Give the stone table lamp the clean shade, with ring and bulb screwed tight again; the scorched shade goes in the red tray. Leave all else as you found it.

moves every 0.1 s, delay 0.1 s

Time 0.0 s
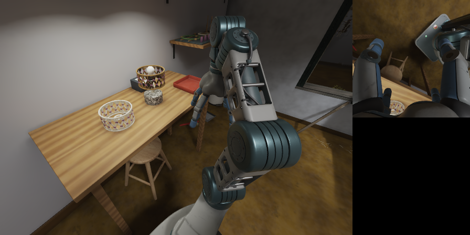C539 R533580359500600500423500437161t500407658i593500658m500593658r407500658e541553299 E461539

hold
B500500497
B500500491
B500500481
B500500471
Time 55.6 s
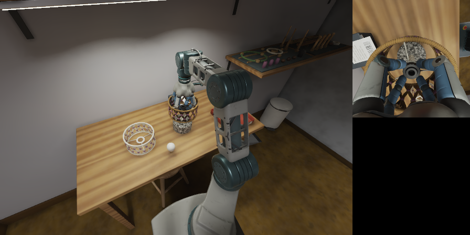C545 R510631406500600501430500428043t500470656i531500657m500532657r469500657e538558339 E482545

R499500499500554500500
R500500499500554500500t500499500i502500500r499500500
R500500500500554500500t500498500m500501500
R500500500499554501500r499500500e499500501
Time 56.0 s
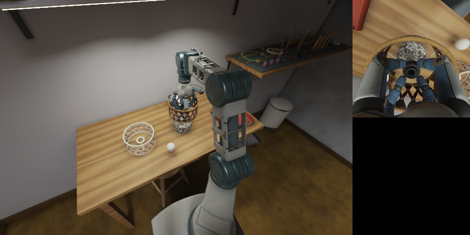C545 R510631406500600501400500499044t500469657i532500657m500532657r468500657e536557339 E482545

R500500500499554501500t500498500i501500500r498500500
R501500500500554500500t500498501i501500500m500501500
R499500500500554500500i501500500
R499500500500554500500m500501500
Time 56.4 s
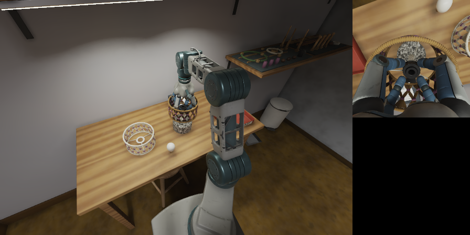C545 R510631406500600501429499571048t500467657i533500657m500533657r467500657e535556339 E482545

R501500500500554500500
R500500500500554500500e499499500
R499499500500554501500
R501500500500554501500
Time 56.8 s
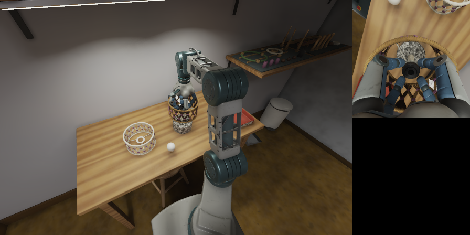C545 R510631406500600501511499599049t500466657i534500657m500534657r466500657e534556338 E482545

R500500500500553501500
R500500500500554500500
R500500500500554500500
R500500500500554500500
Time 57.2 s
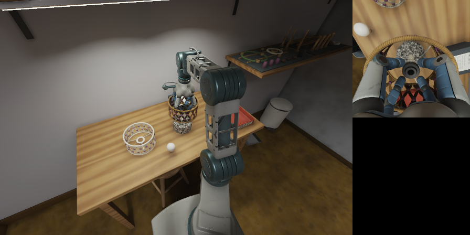C545 R510631406500600501572499570049t500466657i534500657m500534657r466500657e531555338 E482545

R500500499500554501500
R500500500500554501500
R500500500500554500500
R500500500500553500500
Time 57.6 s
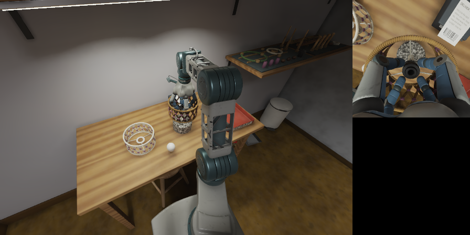C545 R510631406500600501600500498049t500466657i534500657m500534657r466500657e528554337 E482545

R500500500500553500500e496500499
R500500500500554500500
R500500500500551500500
R499500500500532500500
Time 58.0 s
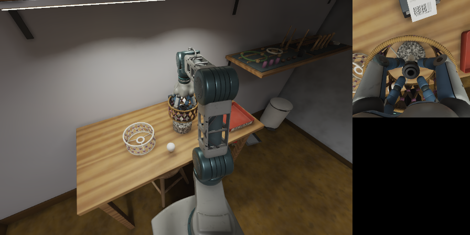C545 R510631406500600501570501429049t500466658i534500657m500534657r466500657e526554336 E482545

R500500500500512500500
R501500500
hold
hold
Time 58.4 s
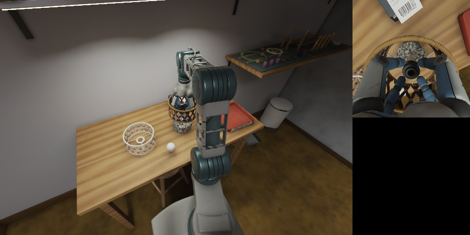C545 R510631406500600501562501422049t500466658i534500657m500534657r466500657e525554336 E482545

R500500500500499500500t500505500i495500500m500495500r504500500
R500500500500498500500
R500500500500498500500t500505500i495500500
R500500500500498500500t500505500i495500500m500495500r504500501
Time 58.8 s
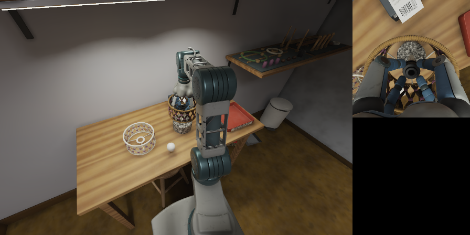C545 R510631406500600501564501423041t500471658i530500658m500530657r470500657e526554336 E482545

R500500500500498500500t500501500i499500500m500499500r504500501
R500500500500494500500
R500500500500476500500t500509496i487500495m500488495r511500495
R500500500500457500500t500516493i477500489m500477490r520500490
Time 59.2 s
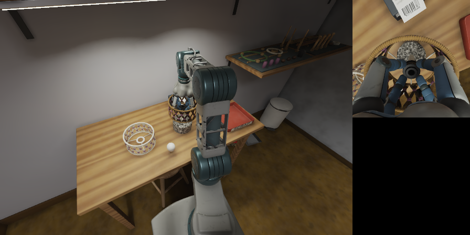C545 R510631406500600501575501434039t500472658i529500658m500529658r472500658e526554336 E482545

R500500500500448500500t500514494i479500491m500479491r518500491
R500499500500446500500t500514494i478500490m500479490r519500490
R500499500500445500500t500515493i477500489m500477489r521500489
R500499500500445500500t500516493i476500488m500476488r522500489
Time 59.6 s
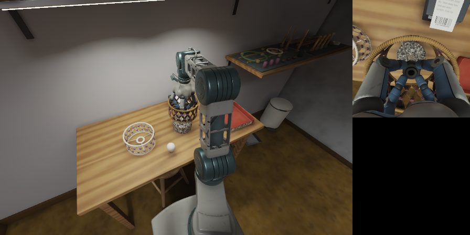C545 R510631406500600501600500506036t500473657i528500657m500528657r473500657e528554337 E482545

R500499500500446500500e510502502
R500499500500446500500i475500488m500475488r523500489
R500499501500445500500t500516493r523500488
R500499501500445500500
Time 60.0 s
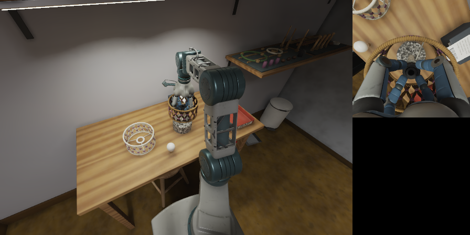C545 R510631406500600500557500582036t500473657i527500657m500528657r473500657e532555338 E482545

R500499501500446500500
R500499501500446500500
R500499501500445500500
R500499501501445500500
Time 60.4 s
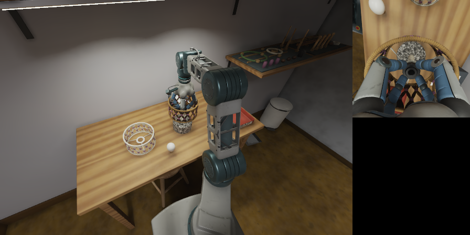C545 R510631406500600500491500600036t500473657i527500657m500528657r473500657e534555338 E482545

R500499501501446500500
R500499501500446499500
R500499501500445499500
R500499501500445500500
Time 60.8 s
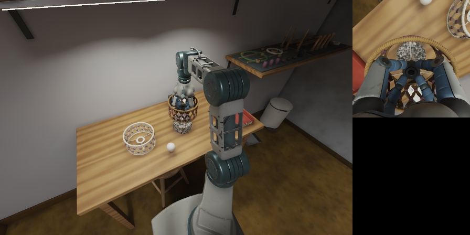C545 R510631406500600500423500563036t500473657i527500657m500528657r473500657e535556339 E482545

R499499500501446500500
R499499500501446500500
R499499500500445500500
R499499500500445499500
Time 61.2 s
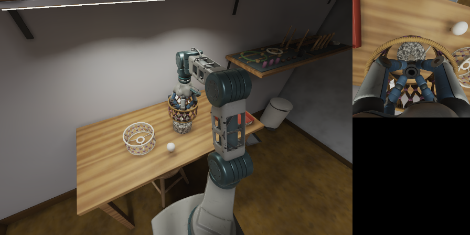C545 R510631406500600500402500479036t500473657i527500657m500528657r473500657e536557339 E482545

R500499500501445500500e505503501
R500499500501446500500
R500499500501446500500
R500499500500449500500
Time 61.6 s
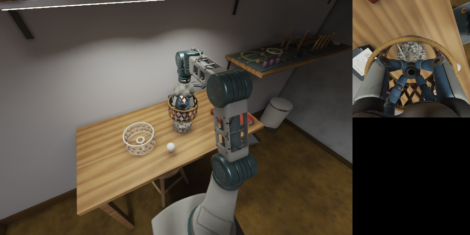C545 R510631406500600500446500416036t500473657i527500657m500528657r473500657e538558339 E482545

R500499500500467500500
hold
Rt500513494i478500490m501478490r520500490
Rt500511496i482500492m501482492r516500492
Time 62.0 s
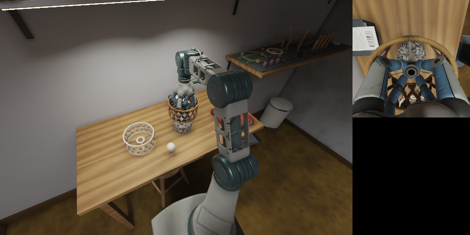C545 R510630406500600500463500407036t500473657i528500657m500528657r472500657e538558340 E482545

Rm501482492
Rm501482492r517500492
Rt500509497i486500495m501486495r513500495
R499499500500501500500t500503499i495500498m500495498r504500498
R499499500500503500500t500499500i501500500m500501500r499500500
R499500500500506500500t500497500i503500500m500503500r497500500
R500500500500511500500t500496500i504500500m500504500r495500500
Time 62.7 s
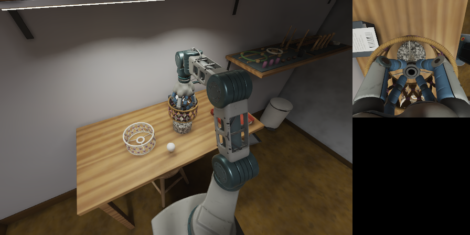C545 R510630406500600500458500409041t500470657i530500658m500530658r470500657e538558340 E482545

R500500500500527500500r496500500
R500500500500544500500t500497500r498500500
R500500500500553501500i502500500r499500500
R500500500500554501500t500498500m500501500r499500500e501499499
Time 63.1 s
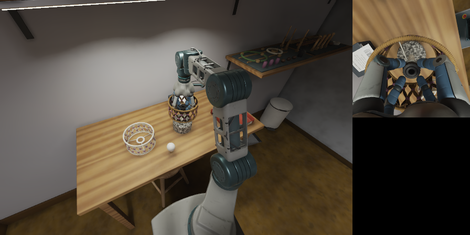C545 R510630406499600500412500452047t500467657i533500658m500533658r467500657e537557339 E482545

R500500500500554500500
R500500500500554500500
R499500500500554500500
R500500500500554500500
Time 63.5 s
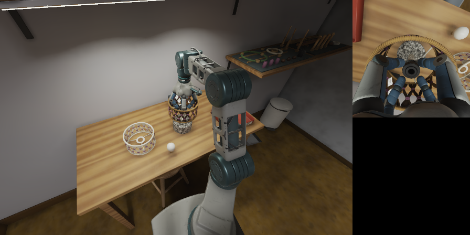C545 R510630406500600501402500519049t500466657i534500658m500534658r466500657e536557339 E482545

R501500500500554500500
R500500500500554501500
R500499500500554501500
R500500500499553501500e499500500
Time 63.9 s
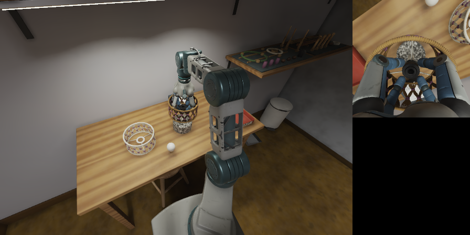C545 R510630406500600501445499583049t500466657i534500658m500534658r466500657e534556338 E482545

R500500500499553500500
R501500500500554500500
R500500499500554500500
R500500499500554500500
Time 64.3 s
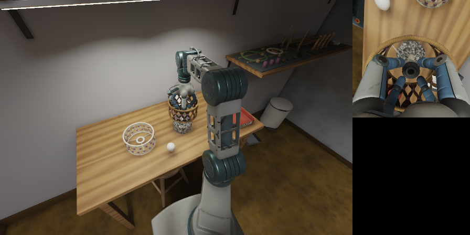C545 R510630406500600501520499598049t500466657i534500658m500534658r466500657e533555338 E482545

R500500500500554501500
R499499501500554501500e498499499
R500499500500554500500
R500500500500554500500
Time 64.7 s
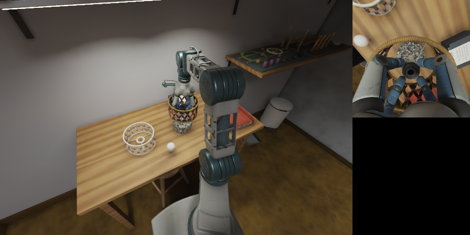C545 R510630406500600501584500554049t500466657i534500658m500534658r466500657e531555337 E482545

R499500500500554500500
R500500500500554500500
R501500500500554500500
R500500500500553500500
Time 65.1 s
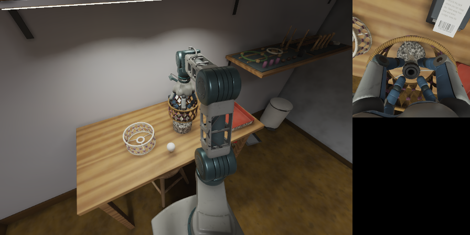C545 R510630406500600501598500478049t500466657i534500658m500534658r466500657e528554337 E482545

R500501499500553500500e496499499
R500501500500550500500
R501500500500532500500
R499500500500512500500
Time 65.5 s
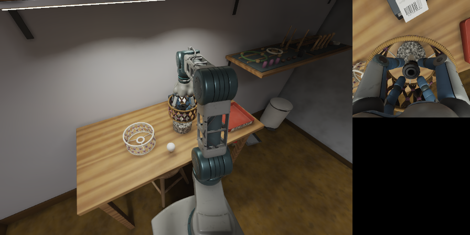C545 R510631406500600501564500423049t500466657i534500658m500534658r466500657e526554336 E482545

hold
hold
Rt500505500i494500500m500495500r504500500
R500500500500499500500
R501499500500498500500t500505500m500495500
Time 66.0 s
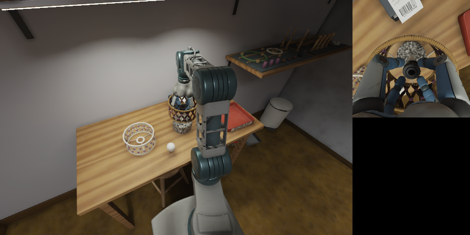C545 R510631406500600501563500422045t500468657i532500658m500532658r468500657e526554336 E482545

R500499500500498500500t500505500i498500500m500495500r504500500
R500500500500498500500i500500499m500500499r504500501
R500500500500494500500t500500499m500500499r504500500
R500500500500476500500t500505498i491500497m500491497r506500498
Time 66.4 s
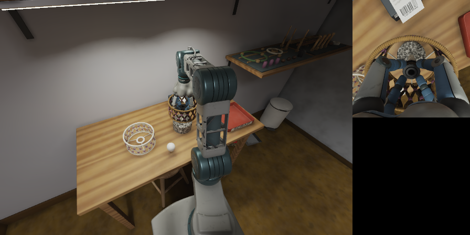C545 R510630406500600501565500424040t500472658i530500658m500530658r471500658e526554336 E482545

R500500500500457500500t500512495i479500492m500479492r517500492
R500500500500447500500t500516493i475500489m500475489r521500489
R500500500500446500500t500516493i475500488m500474488r523500488
R500499500500446500500t500517493i474500488m500473487r524500488
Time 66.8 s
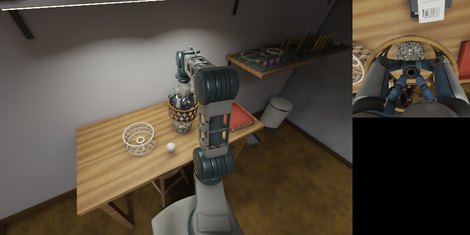C545 R510631406500600500597500476036t500473657i528500657m500528657r472500657e528554337 E482545

R500499500500445500500t500517492i474500487r524500487
R500499500500445500500t500516493r524500488
R500499500500445500500e510502502
R500499501500446500500i475500488m500474487r523500488
